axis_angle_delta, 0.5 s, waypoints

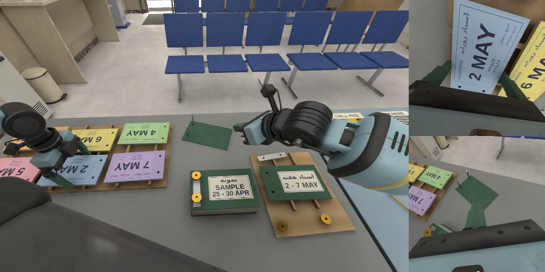R 565 36 143, 45 62 -65, 82 -57 2, 0. L 337 498 34, 2 -7 -100, 94 33 -1, 109. Base. Head 18 48. Camera 190 24 506, 64 20 -74, 31 -95 0

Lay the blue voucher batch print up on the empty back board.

right position: 0.0 0.0 0.0
left position: 1.2 -1.4 4.5; rotation: 0.00 -0.02 -1.00 13.4; gripper: 10.0
base: 0.0 0.0 0.0
